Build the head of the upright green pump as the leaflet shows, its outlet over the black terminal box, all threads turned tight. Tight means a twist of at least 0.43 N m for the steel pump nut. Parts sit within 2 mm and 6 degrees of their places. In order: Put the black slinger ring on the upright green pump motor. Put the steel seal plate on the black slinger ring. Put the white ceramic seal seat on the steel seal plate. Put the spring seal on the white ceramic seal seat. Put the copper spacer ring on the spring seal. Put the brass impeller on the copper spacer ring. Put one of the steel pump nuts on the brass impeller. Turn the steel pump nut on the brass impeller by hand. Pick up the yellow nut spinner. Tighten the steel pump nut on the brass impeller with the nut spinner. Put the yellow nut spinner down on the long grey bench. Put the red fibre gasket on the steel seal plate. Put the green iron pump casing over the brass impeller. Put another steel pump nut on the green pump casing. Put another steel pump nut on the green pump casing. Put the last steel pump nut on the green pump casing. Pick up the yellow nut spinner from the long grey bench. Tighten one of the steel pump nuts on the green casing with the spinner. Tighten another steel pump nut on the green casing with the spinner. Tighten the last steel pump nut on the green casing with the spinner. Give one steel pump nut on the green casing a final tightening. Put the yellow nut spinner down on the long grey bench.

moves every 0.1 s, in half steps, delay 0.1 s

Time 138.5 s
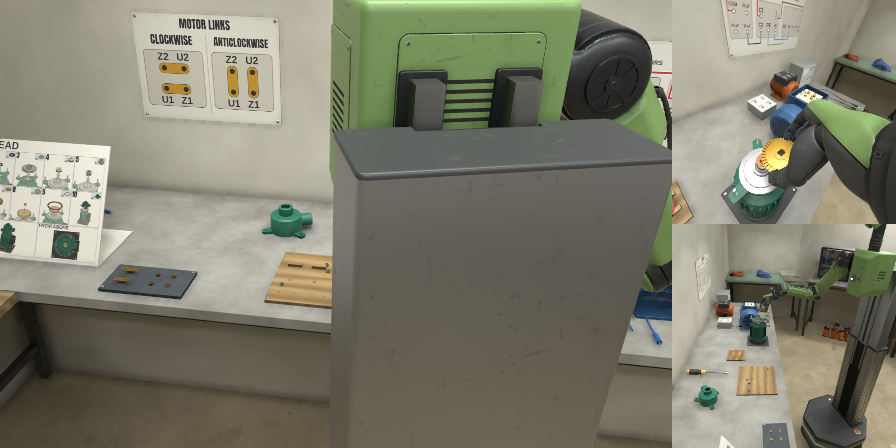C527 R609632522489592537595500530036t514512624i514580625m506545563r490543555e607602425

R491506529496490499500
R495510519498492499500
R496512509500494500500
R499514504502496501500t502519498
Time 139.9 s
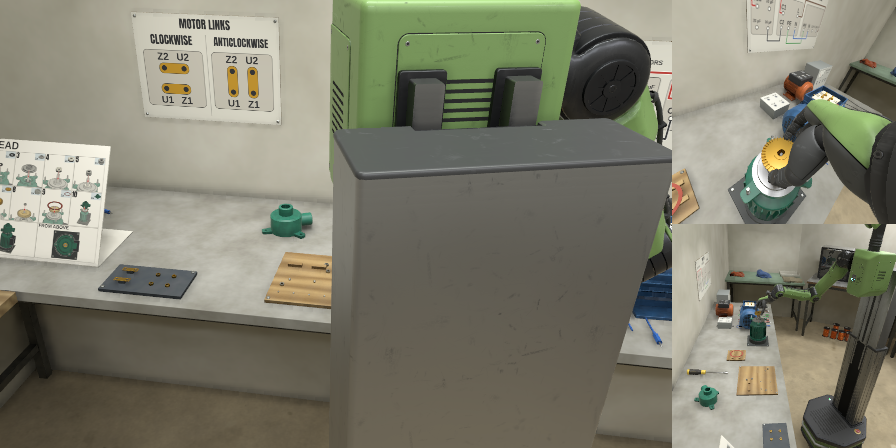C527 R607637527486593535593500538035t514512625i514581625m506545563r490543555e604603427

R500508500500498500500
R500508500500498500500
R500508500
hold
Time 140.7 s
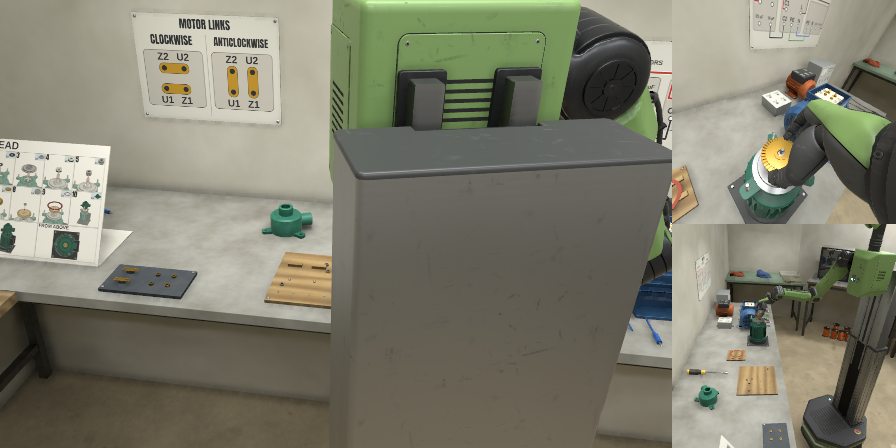C527 R607640527485593534592500539035t514512625i514581625m506545563r490543555e603604427

Rt501507500i501494500
Rt500499500i500501500
Rt500498500i500502500
Rt500497500i500503500
Rt500496500i500503500
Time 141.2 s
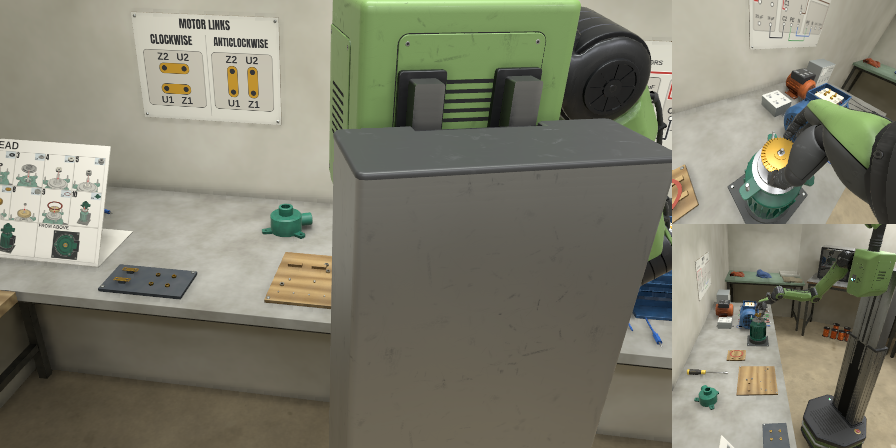C527 R607640527485593534592500539038t515510625i515583625m506545563r490543555e603604427

R500500500t500496500i500504500m500499504r500498504
Rm500499506r500499505
Rm500500506r500499506
Rm500500506r500499506
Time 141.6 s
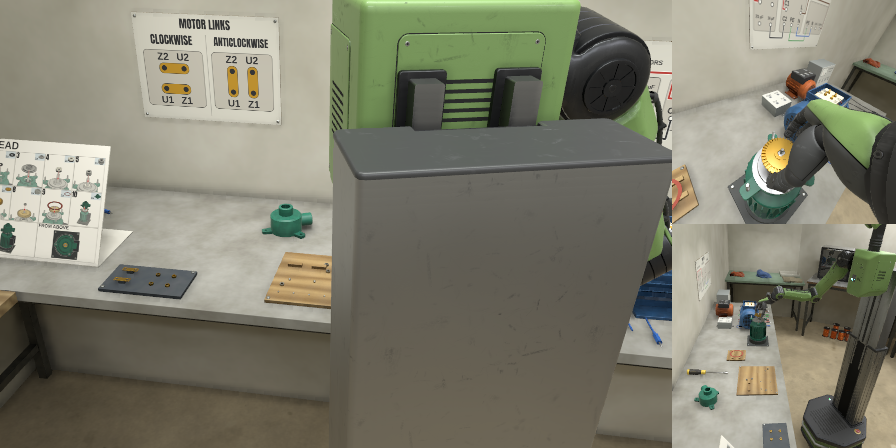C527 R607640527485593534592500539044t515506625i515587625m506544567r490542560e603604427

Rm500500505r500499505
Rm500499504
hold
R500498500m500500501r500500501
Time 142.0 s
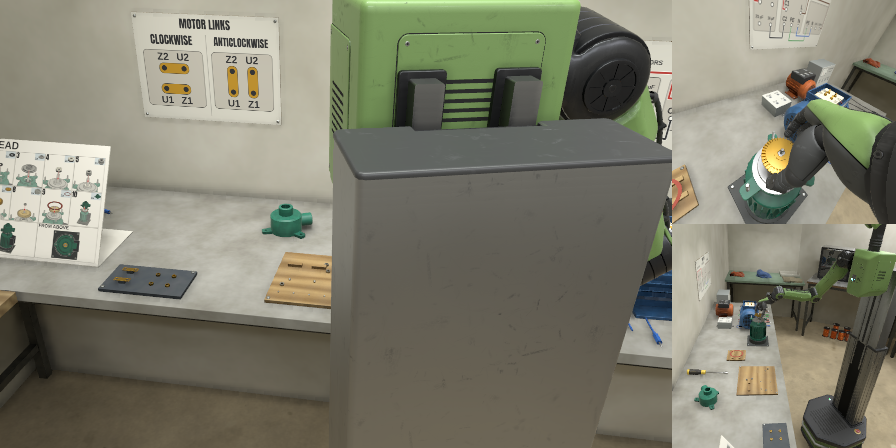C527 R607640527485593534592500539045t515506625i515587625m506543573r490541565e603604427

R500478500500504500500
R499450497502510501500
R505432476513512499500
R512432447524512499500
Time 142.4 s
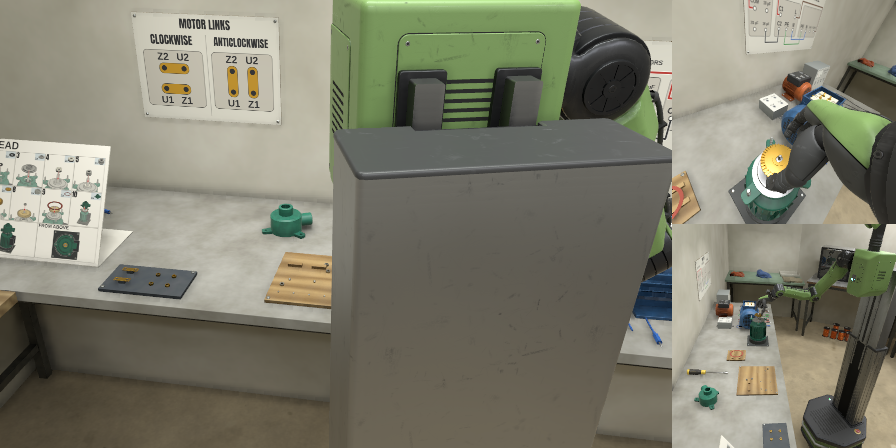C527 R608633527487592537594500535045t515506625i515587625m506544574r490541566e604603428

R504438429528508500500
R487446429526502504500
R482466452518498505500
hold
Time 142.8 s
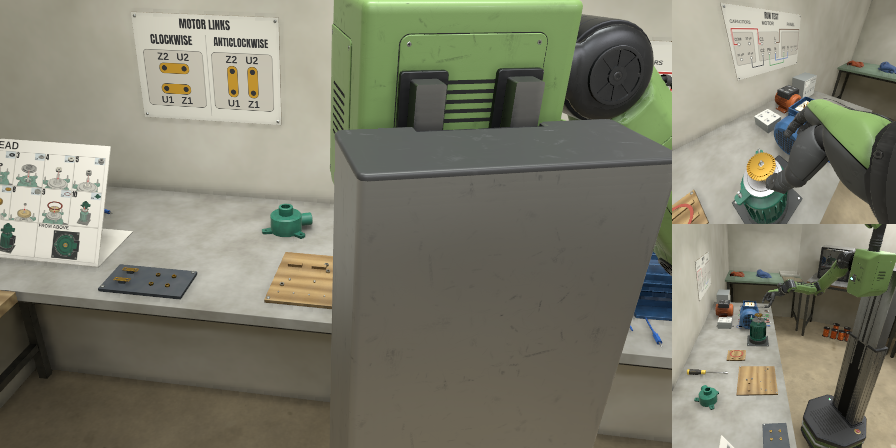C527 R608620513488583554595494530045t515506625i515587625m506544574r490541566e618596415

hold
R499504504
hold
Rt500499500i500502500
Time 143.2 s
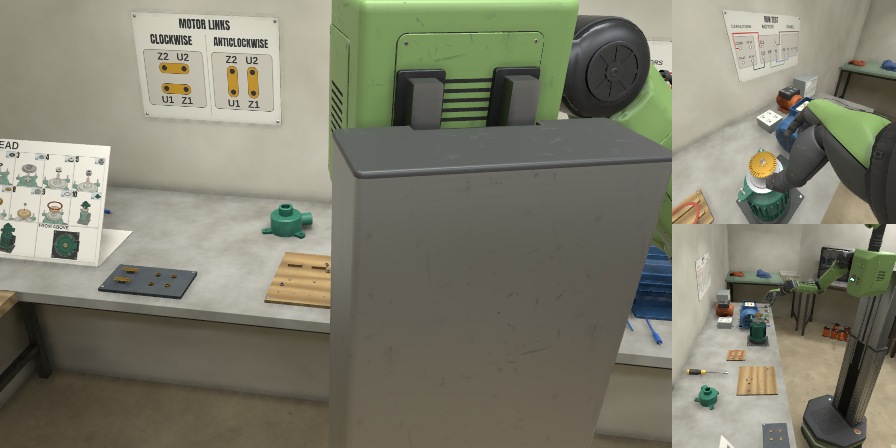C527 R607620513487583555595494531045t515506625i515587625m506544574r490541566e621594412

Rt500494500i500508500
Rt500488500i500514500
Rt501485499i501515499
Rt501488498i501509498
